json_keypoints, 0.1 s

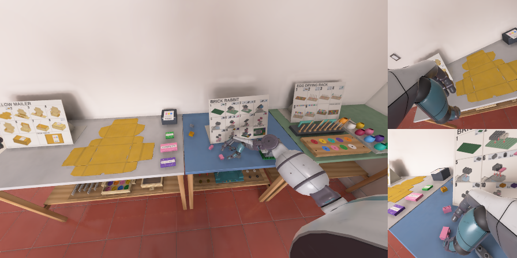R 574 -378 37, -3 71 -71, 100 4 0, 28, tips 21 25 154, 22 92 155, 9 55 92. L 589 478 393, 1 0 -100, -100 0 -1, 36, tips 21 -30 154, 30 -86 154, 5 -87 154. Base. Camera 169 -27 711, 69 -23 -69, -32 -95 0
{"right": {"points": [577.7, -462.4, 122.5, 549.9, -378.9, 37.5, 597.9, -376.7, 37.5], "thumb": [21.2, 24.6, 153.5], "index": [22.0, 91.7, 155.2], "middle": [8.8, 54.6, 92.3]}, "left": {"points": [588.1, 478.2, 513.5, 561.3, 477.8, 393.2, 617.0, 478.0, 393.7], "thumb": [20.7, -30.2, 153.6], "index": [29.9, -86.0, 154.3], "middle": [5.4, -86.6, 154.2]}, "base": [0.0, 0.0, 0.000]}

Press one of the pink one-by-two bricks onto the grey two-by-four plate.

{"right": {"points": [576.4, -450.4, 110.5, 550.3, -366.8, 25.5, 595.2, -364.8, 25.5], "thumb": [21.2, 27.6, 153.5], "index": [22.0, 87.7, 155.2], "middle": [8.8, 54.6, 92.5]}, "left": {"points": [587.8, 478.3, 513.8, 561.0, 477.9, 393.5, 616.7, 478.0, 394.0], "thumb": [20.8, -30.2, 153.7], "index": [29.9, -86.8, 154.3]}}
